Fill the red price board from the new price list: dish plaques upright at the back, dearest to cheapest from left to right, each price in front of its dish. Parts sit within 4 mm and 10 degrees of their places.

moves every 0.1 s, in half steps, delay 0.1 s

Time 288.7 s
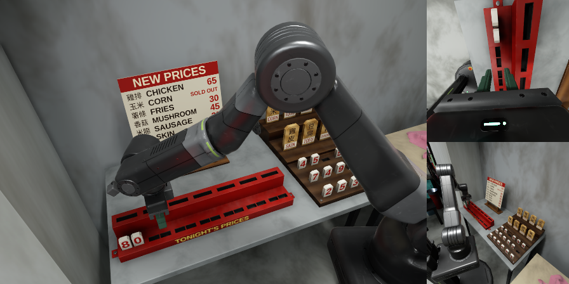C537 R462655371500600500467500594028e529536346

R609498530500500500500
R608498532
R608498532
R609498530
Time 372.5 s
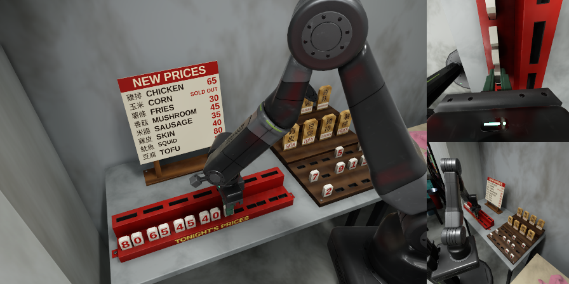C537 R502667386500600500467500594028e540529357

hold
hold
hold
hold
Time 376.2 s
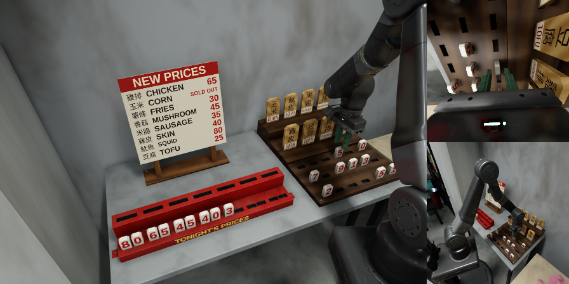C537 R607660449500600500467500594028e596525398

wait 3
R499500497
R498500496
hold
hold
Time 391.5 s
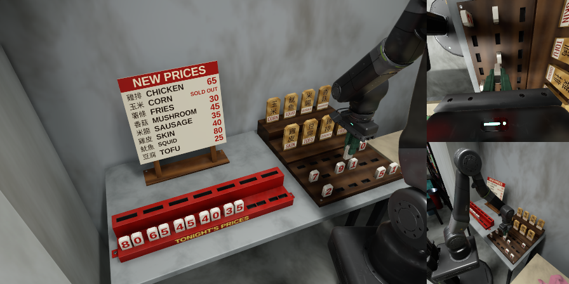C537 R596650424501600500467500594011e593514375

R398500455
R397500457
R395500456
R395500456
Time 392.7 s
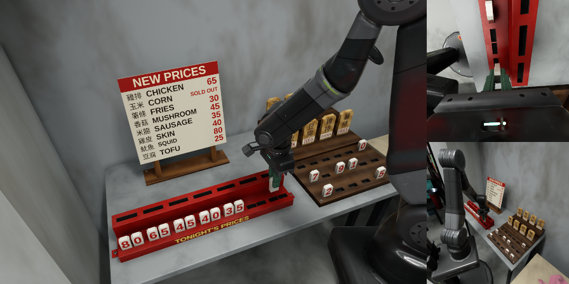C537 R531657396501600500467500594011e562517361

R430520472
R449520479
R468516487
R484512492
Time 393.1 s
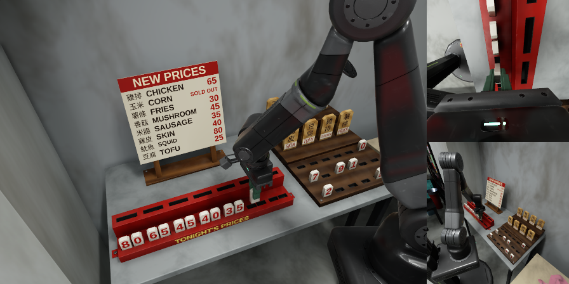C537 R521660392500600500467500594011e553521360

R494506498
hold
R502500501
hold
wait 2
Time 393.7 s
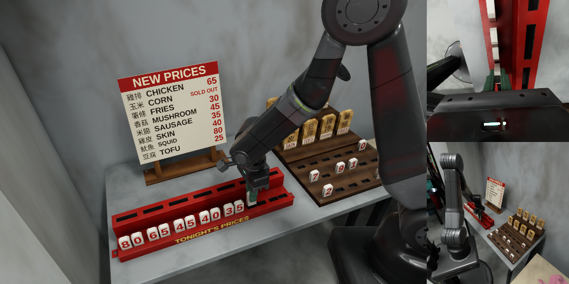C537 R520661392500600500467500594011e552522360

hold
R504500500
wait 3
R502502501
R500506500
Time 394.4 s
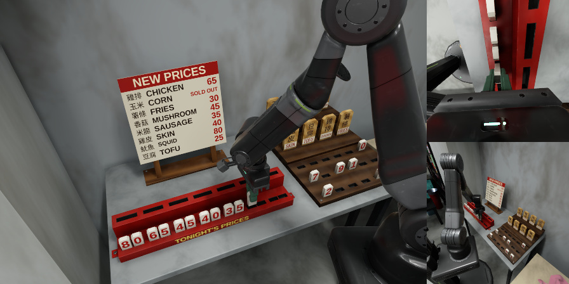C537 R521661392500600500467500594011e552522361

R500510500
R501510498
R503510499
R503510499
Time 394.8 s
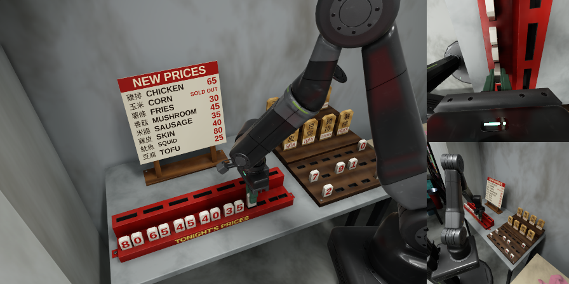C537 R520664392500600500467500594011e550523361

R503510499
R500510500
R500510500
R502510501
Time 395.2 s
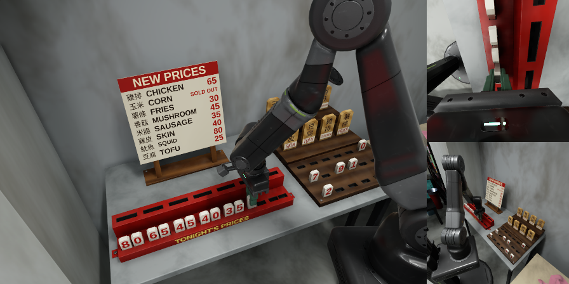C537 R520666392500600500467501594011e548525362

R503508499500500500517
hold
hold
hold
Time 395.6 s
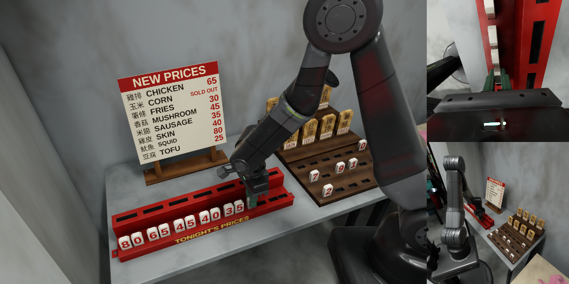C537 R520667392500600499467501594028e547525363

hold
hold
hold
hold
R502490501
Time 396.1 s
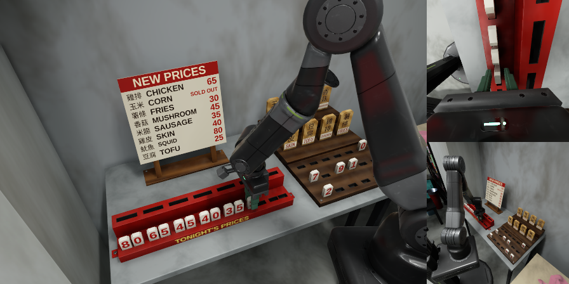C537 R520667392500600499467501594028e547525363

R502478501
R506454502
R511436505
R523442512
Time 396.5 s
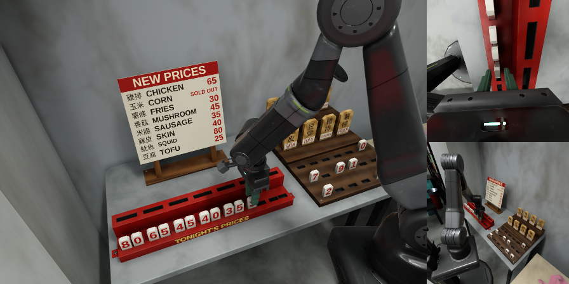C537 R522657393500600500467500594028e555520360

R536462521
R556482531
R574494541
R587500549
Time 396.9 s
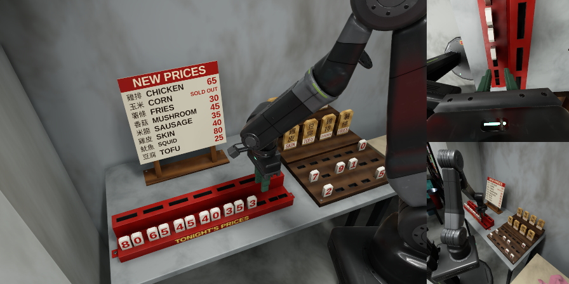C537 R535654401500600499467501594028e564517361

R594500554
R598500554
R598500554
R600500555
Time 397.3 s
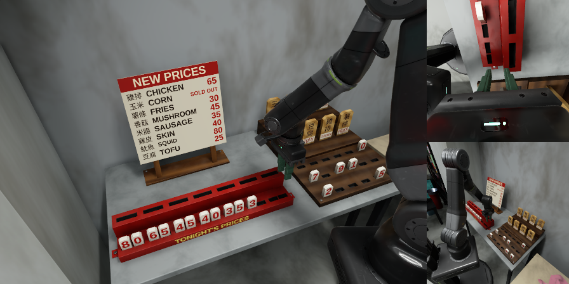C537 R555654413500600499467501594028e572516368

R599498557
R599498557
R599500557
R599502557
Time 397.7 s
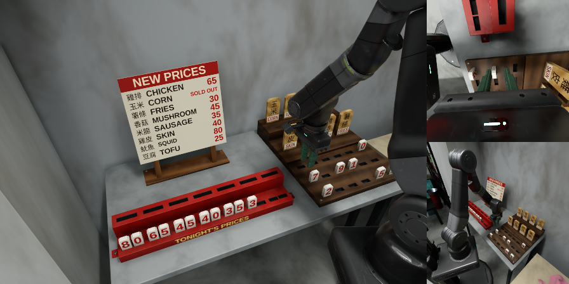C537 R576654425500600499467501594028e581516376

R599504557
R599506557
R600508555
R600508555
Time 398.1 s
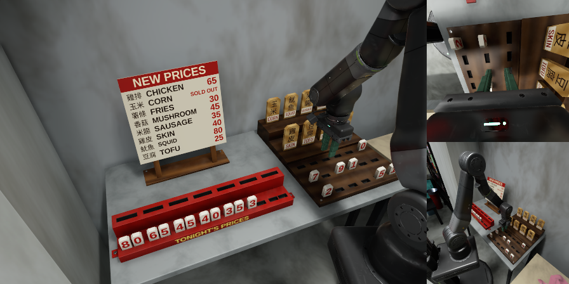C537 R594655436500600499467501594028e590519386

R599508557
R596510557
R596510555
R591510551
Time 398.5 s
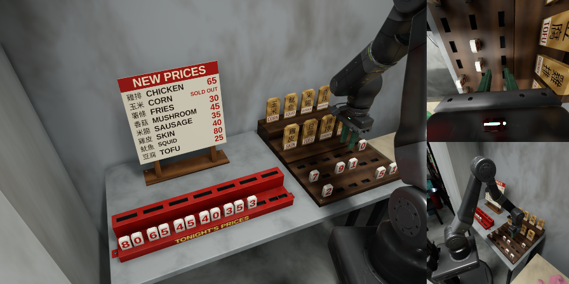C537 R615657448500600499467501594028e600524396

R582508546
R564508537
R548508526
R530506517
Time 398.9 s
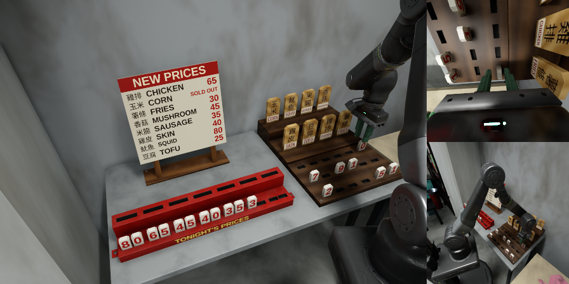C537 R630659457500600499467501594028e608529402

R516504508
R506502502
hold
hold
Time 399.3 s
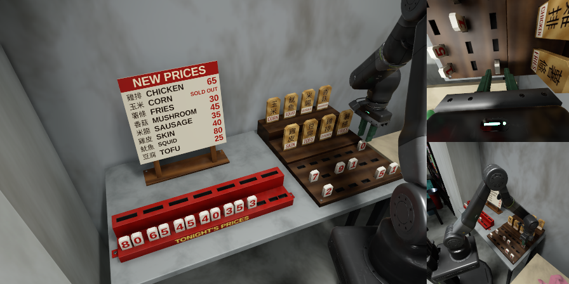C537 R632660458500600499467501594028e609530404

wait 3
R497500498
hold
R498498496
R499498497
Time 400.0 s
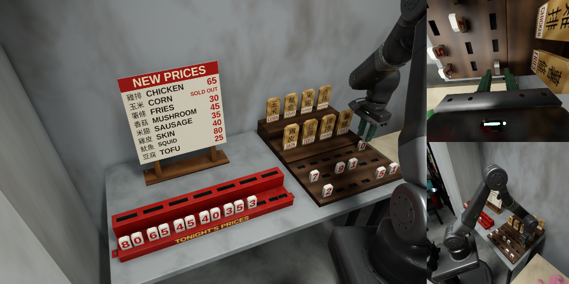C537 R631660458500600499467501594028e609529404

hold
hold
R499510497
R499522497
R501532498
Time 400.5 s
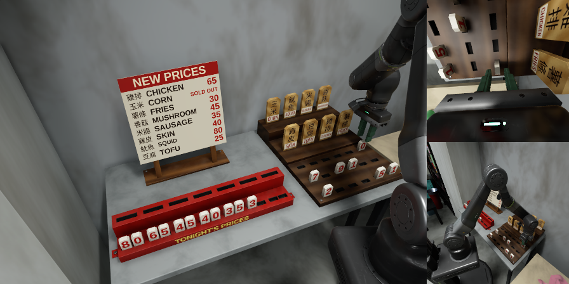C537 R631662458500600499467501594028e609531405

R501538498
R499532497
R498520499
R498508499
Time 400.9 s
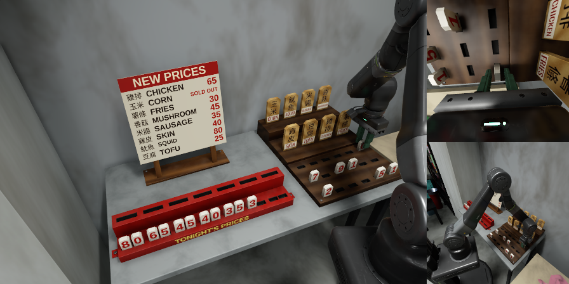C537 R631669458500600499467501594028e610534409

R499502497
hold
R499498497502500501472
hold
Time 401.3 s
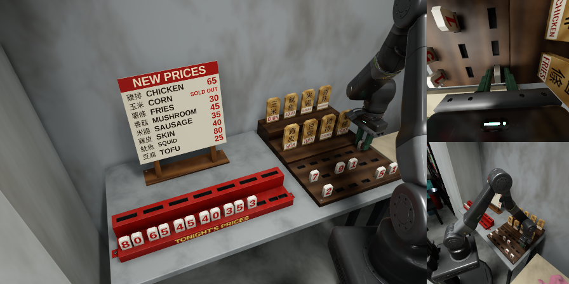C537 R631670458500600500467500594028e610534410

R500498500500500500500
hold
hold
hold
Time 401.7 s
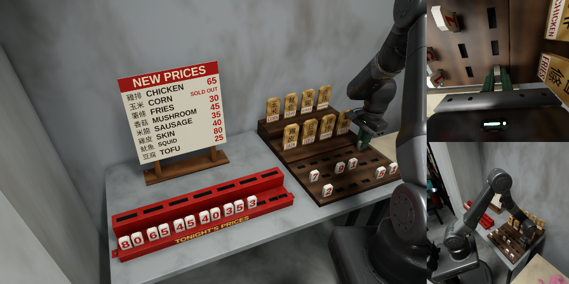C537 R631669458500600500467500594011e610535410

R499494497
R499486497
R499468497
R497442498
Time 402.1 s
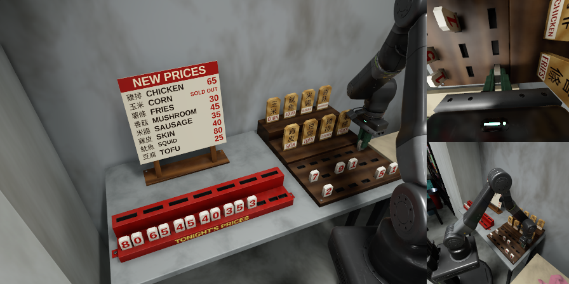C537 R631666458500600500467500594011e610533407

R490424493
R478416486
R465428477
R449448469
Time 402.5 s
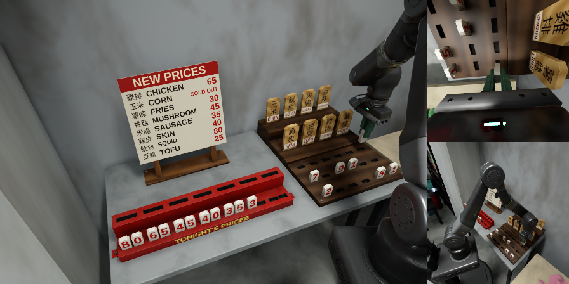C537 R628652456500600500467500594011e606523395

R433472459
R420488451
R412498445
R407500445
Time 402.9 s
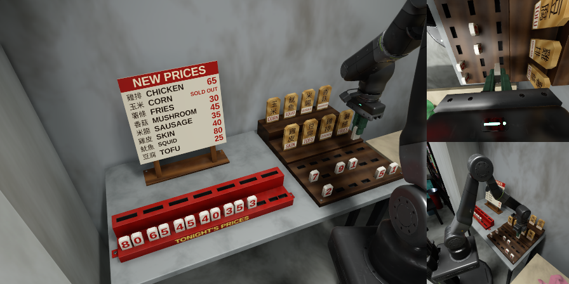C537 R611647445500600500467500594011e599518386

R407498442
R407498442
R407500442
R407500442
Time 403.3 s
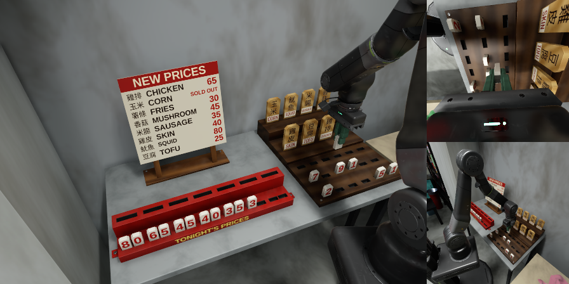C537 R593647435501600500467500594011e590515377

R407498442
R405498444
R405500444
R407500445
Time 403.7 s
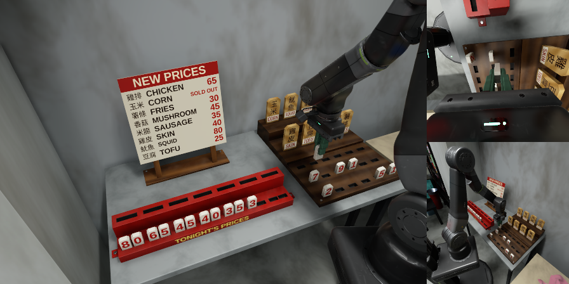C537 R573647422501600500467500594011e583513368

R407500445
R405502444
R405508444
R407516445
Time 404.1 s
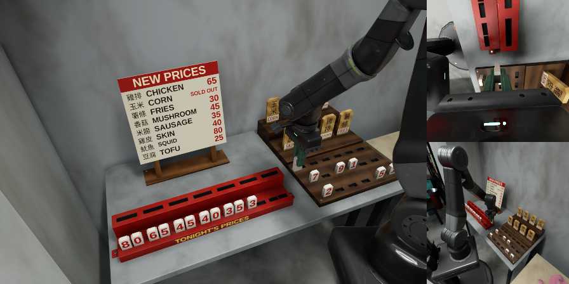C537 R551648408501600500467500594011e576513362

R412524448
R419532452
R431538460
R447542471
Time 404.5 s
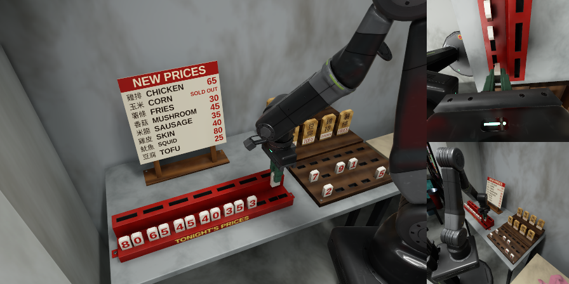C537 R534654398501600500467500594011e564516361

R465538480
R479528489
R492518495
R498510499
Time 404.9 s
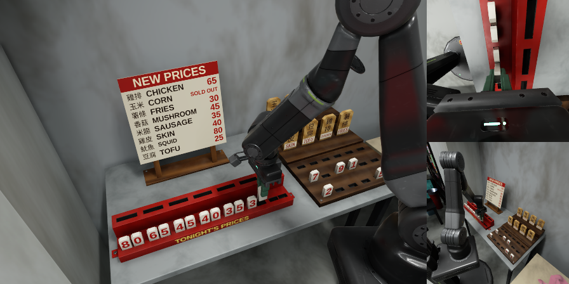C537 R528661395500600500467500594011e556520362

hold
hold
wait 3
R504500500
hold
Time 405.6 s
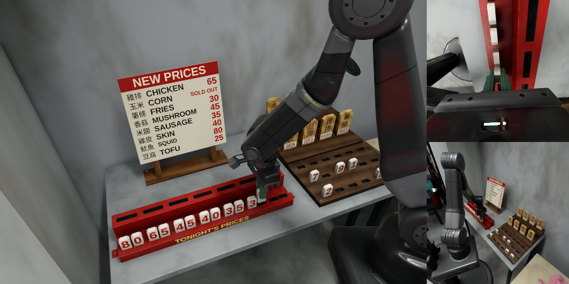C537 R528661395500600500467500594011e556520362

hold
hold
R500500500
R502506501
R502510501
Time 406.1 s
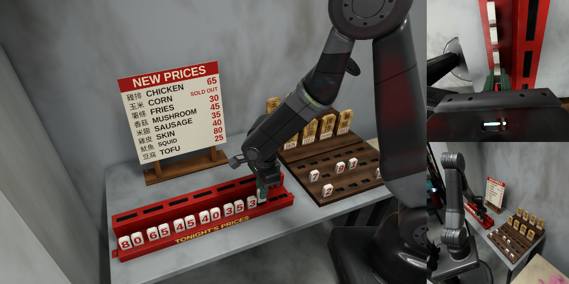C537 R528662395500600500467500594011e555521363

R503510499
R501510498
R501512498
R503512499
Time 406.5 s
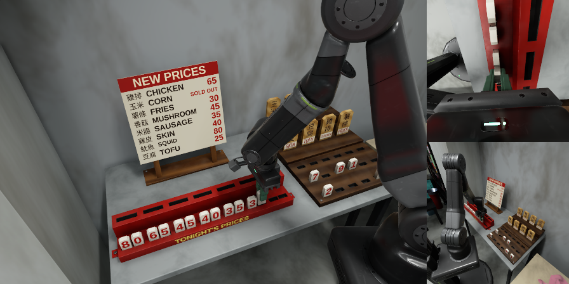C537 R528665395500600500467500594011e553522364

R502510501
R502510501
R501510498
R503508499500500500517
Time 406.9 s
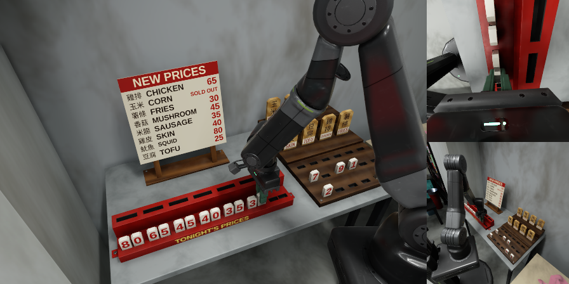C537 R528667395500600500467500594011e551524365

hold
hold
R500500500
hold
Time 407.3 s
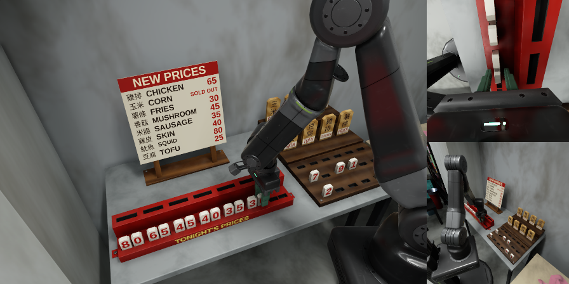C537 R528668395500600500467500594028e550524365

hold
hold
hold
hold
R503490499
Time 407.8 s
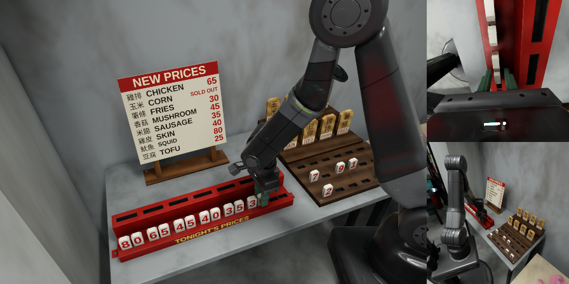C537 R528667395500600500467500594028e550524365

R503478499
R504456500
R509442501
R521450501
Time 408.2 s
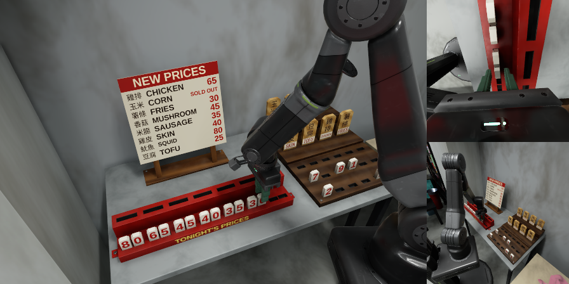C537 R529658395500600500467500594028e558519362

R536468504
R557486508
R574496510
R592502512
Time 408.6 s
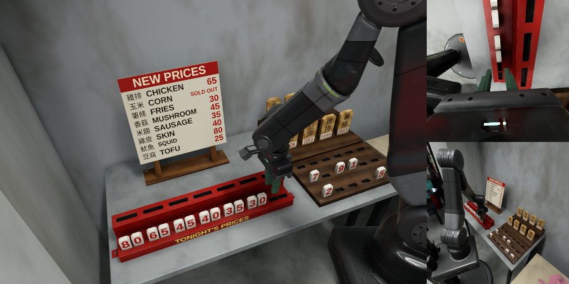C537 R542655397500600500467500594028e566516361

R606504513
R612506515
R610508514
R603510514
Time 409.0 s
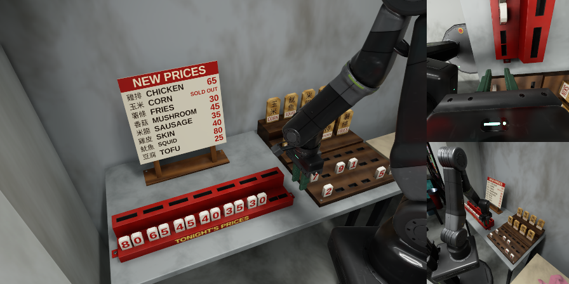C537 R563657400500600499467500594028e576514365

R594510513
R576510511
R558510506
R537508505
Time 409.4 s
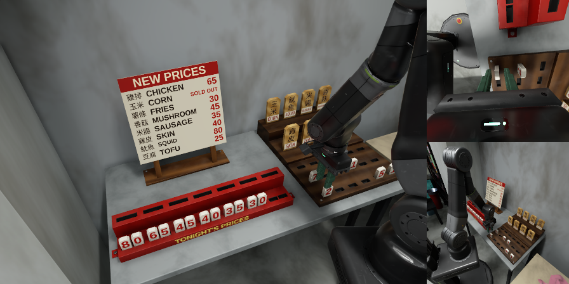C537 R580659403500600500467500594028e581514370

R522506502
hold
R502502501
hold
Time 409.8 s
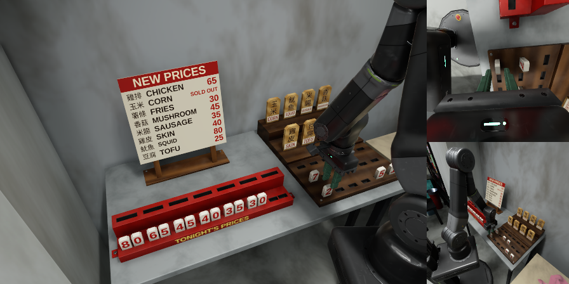C537 R582660403500600500467500594028e582514372

hold
hold
R501510498
R501522498
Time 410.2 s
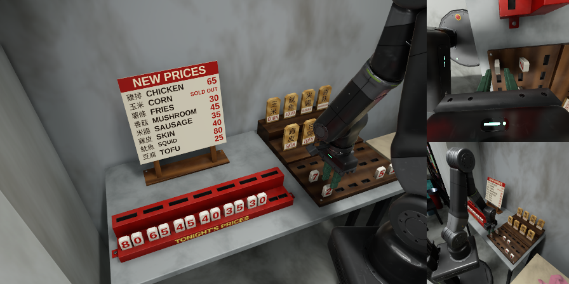C537 R582661403500600500467500594028e581515373

R501534498
R501538498
R500532500
R500522500
